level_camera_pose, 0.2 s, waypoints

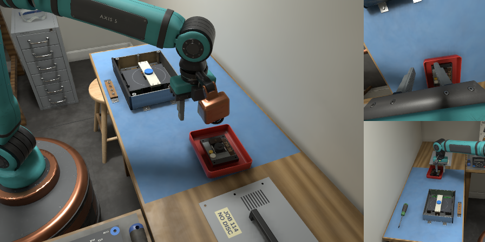R 39 535 628, 0 100 1, 93 0 38, 48. Camera 633, 2 67 74, 100 -3 0
R510634407500600501593500538048

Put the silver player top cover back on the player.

R519634389500600500592500538048
